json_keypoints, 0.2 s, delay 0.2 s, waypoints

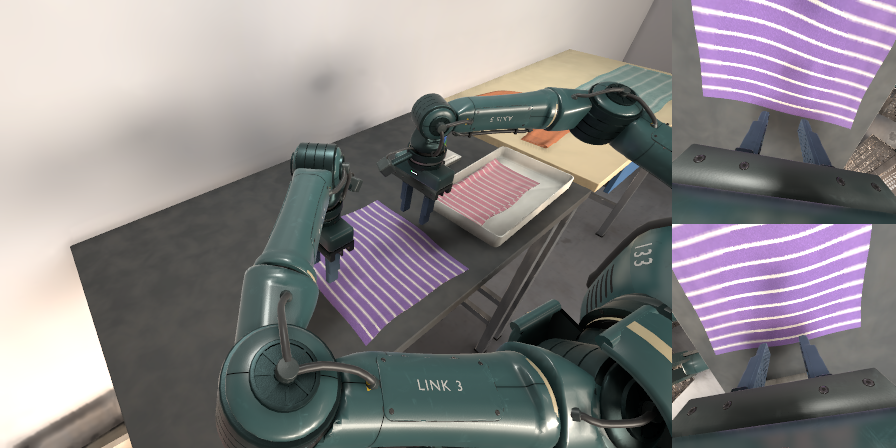R 457 119 65, 0 0 -100, 98 17 0, 42. L 411 352 64, -1 0 -100, -98 -18 1, 42. Base. Camera 36 519 540, 66 -34 -68, -46 -89 0
{"right": {"points": [457.1, 118.6, 185.1, 426.3, 113.2, 65.2, 487.1, 123.9, 65.0]}, "left": {"points": [412.1, 352.8, 184.0, 380.4, 347.0, 64.4, 441.1, 357.9, 63.7]}, "base": [0.0, 0.0, 0.000]}

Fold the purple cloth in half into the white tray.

{"right": {"points": [456.9, 109.8, 133.1, 426.0, 105.2, 13.2, 487.1, 113.9, 13.0]}, "left": {"points": [417.3, 345.6, 132.0, 385.6, 340.5, 12.4, 446.5, 349.9, 11.7]}, "base": [0.1, 0.1, 0.000]}
